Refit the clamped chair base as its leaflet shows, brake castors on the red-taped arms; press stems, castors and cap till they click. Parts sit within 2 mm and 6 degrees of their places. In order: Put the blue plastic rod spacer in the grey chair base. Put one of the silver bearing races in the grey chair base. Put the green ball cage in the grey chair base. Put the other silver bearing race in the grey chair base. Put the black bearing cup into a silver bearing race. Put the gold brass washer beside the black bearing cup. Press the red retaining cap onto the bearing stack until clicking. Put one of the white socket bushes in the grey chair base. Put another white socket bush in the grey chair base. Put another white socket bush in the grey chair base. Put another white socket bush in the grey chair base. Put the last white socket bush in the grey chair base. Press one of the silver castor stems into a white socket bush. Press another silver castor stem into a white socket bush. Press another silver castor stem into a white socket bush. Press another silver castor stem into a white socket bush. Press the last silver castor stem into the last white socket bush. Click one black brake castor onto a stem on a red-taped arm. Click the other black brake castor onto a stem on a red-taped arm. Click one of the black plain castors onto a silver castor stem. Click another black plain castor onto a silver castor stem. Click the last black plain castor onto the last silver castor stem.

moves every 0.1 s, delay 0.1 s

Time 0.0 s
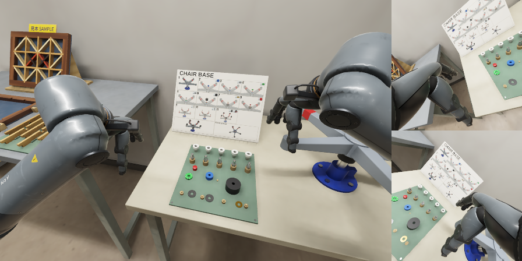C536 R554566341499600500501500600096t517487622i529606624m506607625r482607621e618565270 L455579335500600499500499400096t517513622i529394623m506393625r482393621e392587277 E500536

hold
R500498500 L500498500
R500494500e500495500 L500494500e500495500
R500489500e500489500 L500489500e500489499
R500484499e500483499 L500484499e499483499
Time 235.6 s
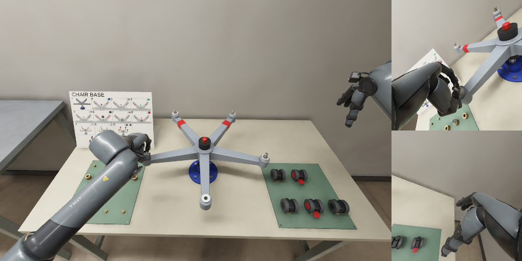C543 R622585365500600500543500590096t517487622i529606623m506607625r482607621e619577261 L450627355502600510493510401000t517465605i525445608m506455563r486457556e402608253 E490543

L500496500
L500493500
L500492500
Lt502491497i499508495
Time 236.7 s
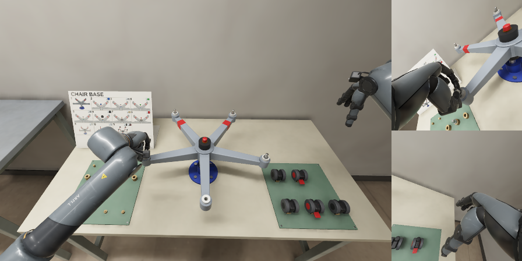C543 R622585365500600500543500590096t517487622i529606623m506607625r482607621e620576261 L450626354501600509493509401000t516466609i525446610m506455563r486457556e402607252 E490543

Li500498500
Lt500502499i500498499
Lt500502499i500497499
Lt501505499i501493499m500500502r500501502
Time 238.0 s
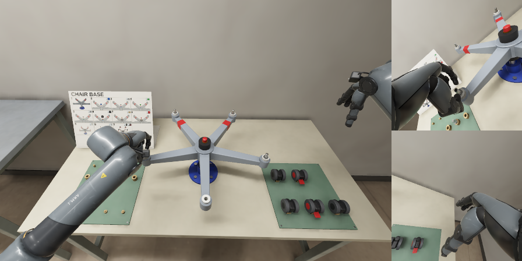C543 R622585365500600500543500590096t517487622i529606623m506607625r482607621e619576261 L450625354501600509493509401011t517473608i526434609m506456574r487460566e402607253 E490543

L499487500
L497488500
L495492501500501500500
L488501502500502500500
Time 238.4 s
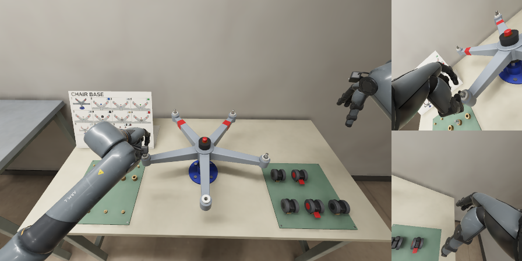C543 R622585365500600500543500590096t517487622i529606623m506607625r482607621e619576261 L450620354501600509493509401011t517473608i526434609m506456575r487460567e401606254 E490543

L481510503500503501500
L479516504499508501500
L479518504498513501500
L475522505498516501500
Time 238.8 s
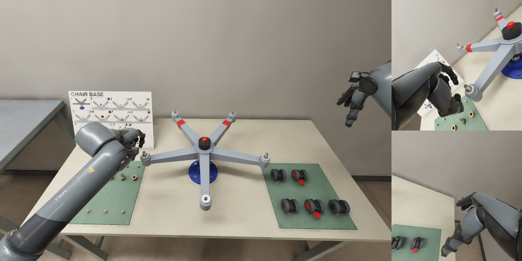C543 R622585365500600500543500590096t517487622i529606623m506607625r482607621e619576261 L442625356501600507483508402011t517473608i526434609m506456575r487460567e397604251 E490543

L470526506498516501500
L467530506498516500500
L467532506498517500500
L471530506498517501500
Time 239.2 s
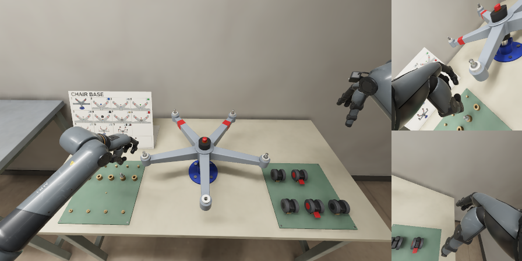C543 R622585365500600500543500590096t517487622i529606623m506607625r482607621e619576261 L429637358501600504459504409011t517473608i526434609m506456575r487460567e391598250 E490543

L476528505498516501500
L477532504499513501500
L479536504499510501500
L485534503499508501500
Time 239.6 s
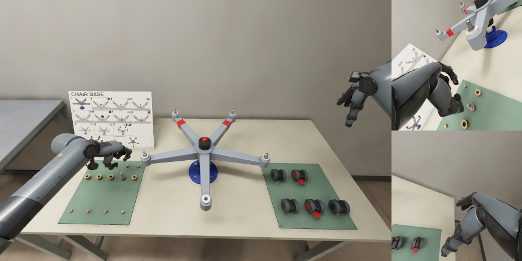C543 R622585365500600500543500590096t517487622i529606623m506607625r482607621e619576261 L418651360501600501440501420011t517473608i526434609m506456575r487460567e392596255 E490543

L491528501500507501500
L496521500500505501500
L499514500
L500507500
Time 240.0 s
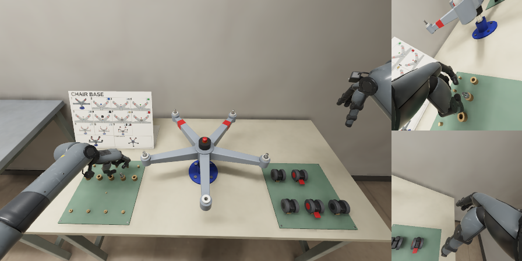C543 R622585365500600500543500590096t517487622i529606623m506607625r482607621e620576261 L415662360500600500433500426011t517473608i526434609m506456575r487460567e395598258 E490543

hold
hold
hold
hold
L501504499
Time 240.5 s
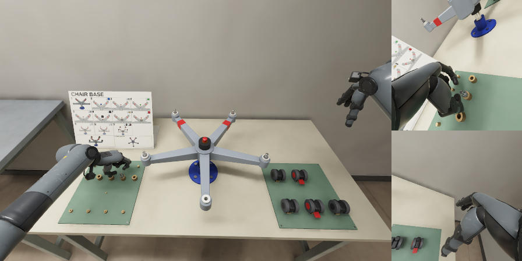C543 R622585365500600500543500590096t517487622i529606623m506607625r482607621e620576261 L415664361500600500433500425011t517473608i526434609m506456575r487460567e395598258 E490543

L501508499500501500500
L501511499
L500512500
L500511500
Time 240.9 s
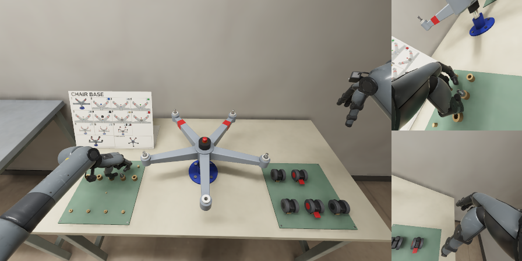C543 R622585365500600500543500590096t517487622i529606623m506607625r482607621e620576261 L415668360500600500433500426011t517473608i526434609m506456575r487460567e396599258 E490543

L500507500
L500503500
hold
L500500500
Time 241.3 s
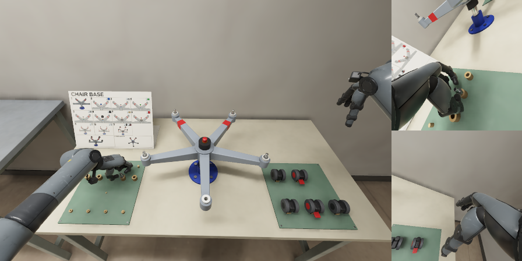C543 R622585365500600500543500590096t517487622i529606623m506607625r482607621e620576261 L415670360500600500433500426011t517473608i526435609m506456575r487460567e397599259 E490543

hold
Lt501498500i500503500
Lt500495500i499505500
Li499505500
Li500506500
Li499506500
Li499506500
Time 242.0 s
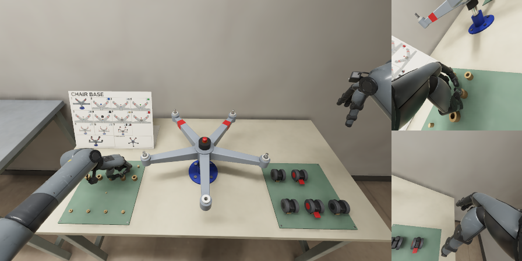C543 R622585365500600500543500590096t517487622i529606623m506607625r482607621e620576261 L415670360500600500433500426002t517468608i525442609m506456575r487460567e397599259 E490543

Lt500498500i499506499
Lt500497500i499506499
Lt501499500i500502499
Lt501497498i500503498m500500498r500500498
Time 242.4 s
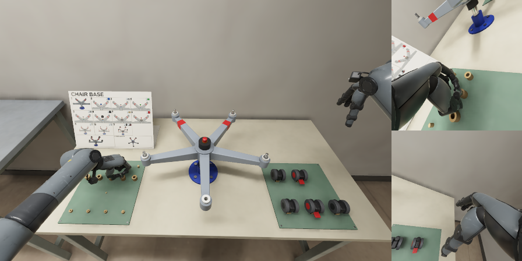C543 R622585365500600500543500590096t517487622i529606623m506607625r482607621e619576261 L415670360500600500433500426000t517468608i525446610m506456575r487460567e397599259 E490543

Lt502495497i500504496m500500497r500500497
Lt501495497
L500498500t501494498i500506497m500500497r500500497
L500492500t500496499i499505498m500500497r500500497
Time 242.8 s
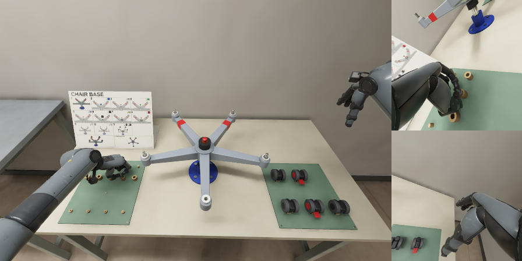C543 R622585365500600500543500590096t517487622i529606623m506607625r482607621e620576261 L415670360500600500433500426000t517467607i525446609m506456572r487460563e397599259 E490543

L500486499t501497500i500504499m500500497
L500482499t501497499m500500497r500499498
L499479500500502500500m500500497
L501471499500505500500r500499499
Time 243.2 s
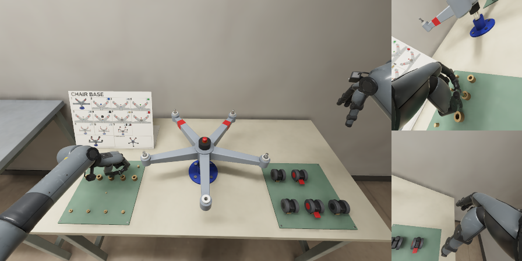C543 R622585365500600500543500590096t517487622i529606623m506607625r482607621e620576261 L415663360500600500432500427000t517467608i525446610m506456568r487459561e394597258 E490543

L503461499500507500500
L506454497500508499500
L509449495500510499500t501496498i500505497r500499499
L514448492500511499500t501495498m500499499r500499498
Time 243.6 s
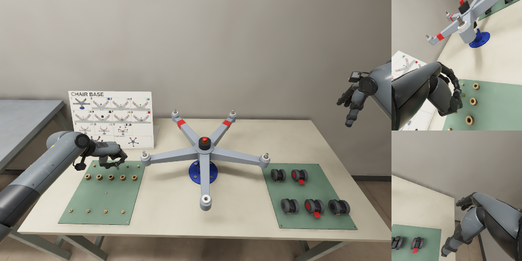C543 R622585365500600500543500590096t517487622i529606623m506607625r482607621e620576261 L417643359500600501423501436000t517467607i525446610m506456567r487459560e389592257 E490543

L520449490500511499500i500506496m500499498
L527454487500510498500t501494498r500499498
L532459483500511498500i499507496m500500498
L537465480499513498500m500500498r500500498e496491503
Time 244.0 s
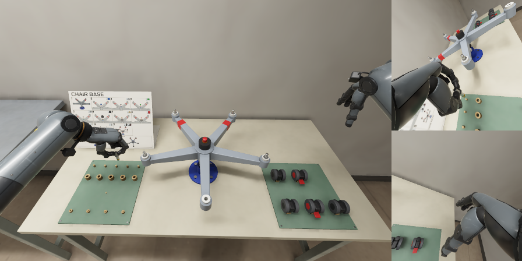C543 R622585365500600500543500590096t517487622i529606623m506607625r482607621e620576261 L429623353502600502414503449000t517466607i524446609m506455565r486457558e386587257 E490543

L540471479499515499500r500500499
L545478477500516498500
L548484476500515498500
L548490475499513498500
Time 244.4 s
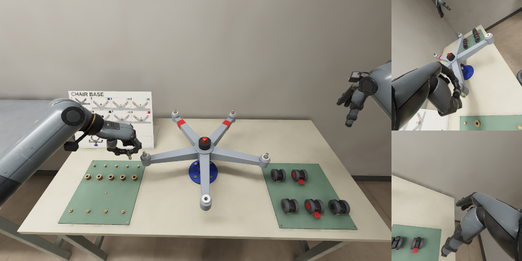C543 R622585365500600500543500590096t517487622i529606623m506607625r482607621e620576261 L448613343504600501405504470000t516466607i524447610m506455563r486457557e387586259 E490543

L548494475499512498500
L549497474500511498500t501497499i500504497
L549499475500511499500i500503498m500500502r500500501
L548500475500512499500m500500503r500501502
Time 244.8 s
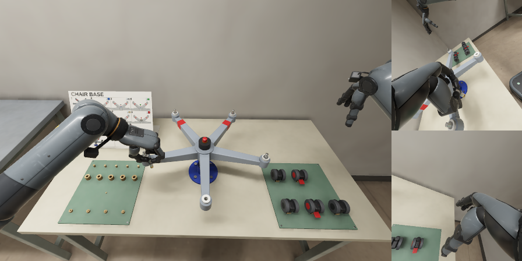C543 R622585365500600500543500590096t517487622i529606623m506607625r482607621e620576261 L469612332506600500401506487000t516466607i524446610m506455564r486457557e391589264 E490543

L548500475500513498500r500501503
L548501475500516498500
L546502476500516498500i499504497
L545502476500511498500
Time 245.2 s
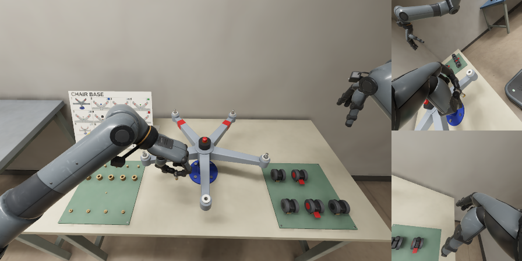C543 R622585365500600500543500590096t517487622i529606623m506607625r482607621e620576261 L490612321508600498401508509000t516466607i525446610m506455566r487458560e399592271 E490543

L543503477i500505497r500500499
L536504480m500500499
L527504485500501500500t502496499r500499498
L515506492i500506497m500500498
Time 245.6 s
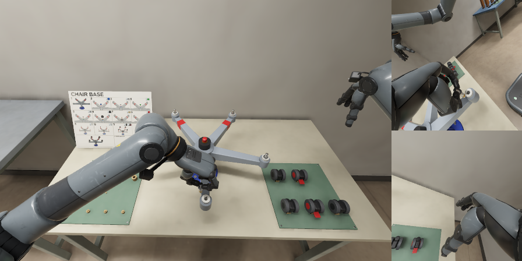C543 R622585365500600500543500590096t517487622i529606623m506607625r482607621e619576261 L505614313508600498401508513000t517467607i525446609m506455566r487458559e407594275 E490543

L506508497t502495498m500500498r500499498
L501506499t501495498
L500502500500500499500
hold
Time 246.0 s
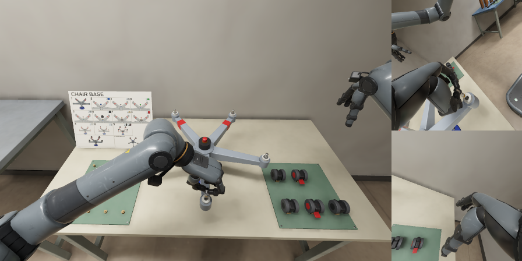C543 R622585365500600500543500590096t517487622i529606623m506607625r482607621e620576261 L507616312509600498401509513000t517467607i524447610m506455564r486457557e408596274 E490543

hold
hold
L499504499500500499500
L498508499
L498508499499500499500
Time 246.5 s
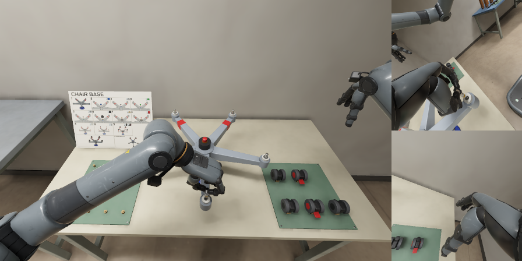C543 R622585365500600500543500590096t517487622i529606623m506607625r482607621e619576261 L507617312510600498401510514000t517467607i524447610m506455564r486457557e407596273 E490543

L499508500
L500510500
L500512500
L500513500
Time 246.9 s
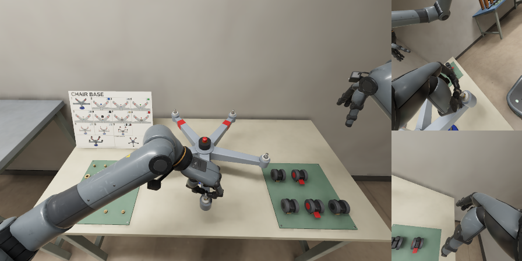C543 R622585365500600500543500590096t517487622i529606623m506607625r482607621e619576261 L507621312510599497401511513000t517467607i524447610m506455564r486457557e407598272 E490543

L500512500
L500507500
hold
Li500506496
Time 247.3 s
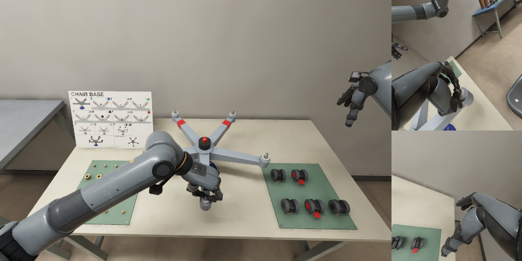C543 R622585365500600500543500590096t517487622i529606623m506607625r482607621e620576261 L507625312510599497401511513000t517467607i524447610m506455564r486457557e407599271 E490543

hold
L500501500t502494498i500507495
L500504500t502495499i500506497
L500509500t501496499i499505497
L500514500t501495499
L500516500500500500500t501494498i499506496
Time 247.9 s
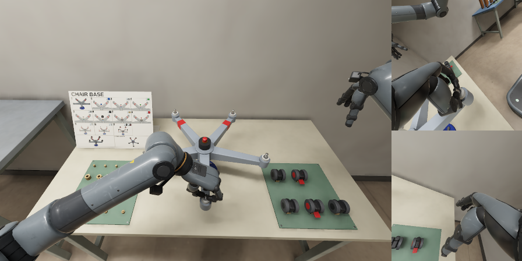C543 R622585365500600500543500590096t517487622i529606623m506607625r482607621e620576261 L507627312511599497402511513000t517467607i524447609m506455564r486457557e407599271 E490543

L500515500i499507496
L500513500t501493499i499508496
L500507500
L500500500
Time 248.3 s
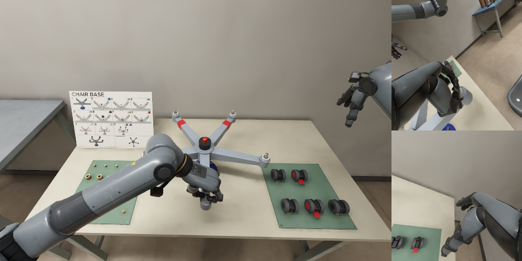C543 R622585365500600500543500590096t517487622i529606623m506607625r482607621e620577261 L507627313511599498402511513000t517467605i525446608m506455564r486457557e408599271 E490543

L500496500
L500493500t502492498
L500493500
L500494501
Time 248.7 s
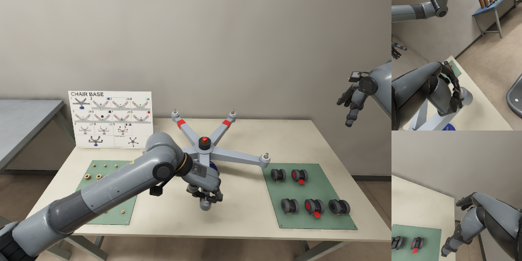C543 R622585365500600500543500590096t517487622i529606623m506607625r482607621e620576261 L507626312510599497401511513000t517466607i524447610m506455564r486457557e407599270 E490543

hold
hold
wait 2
Rr501492501
Rr503463497
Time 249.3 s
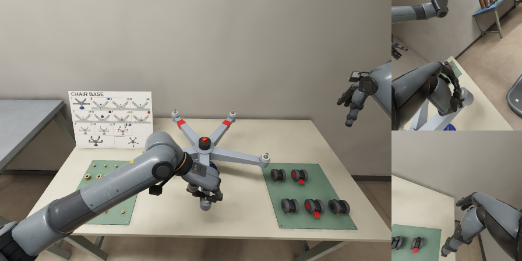C543 R622585365500600500543500590096t517487622i529606623m506607625r482606621e620576261 L507626312511599497402511513000t517466608i524447610m506455564r486457557e407599270 E490543

Rr505437472
Rr504444451
Rr502470454
Rr500493473
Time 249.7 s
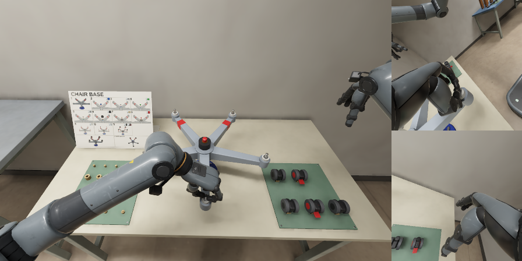C543 R622585365500600500543500590096t517487622i529606623m506607625r487540579e619576261 L507626312511599497402511513000t517466608i524447610m506455564r486457557e407599270 E490543

Rr500498491
Rr500500494
R499502499500501500500t500505502i499495501m500494500 Lt501496498i500504497
R497507498501504501500t500511502i499489501m500489500 L500496500t500501500i500501500
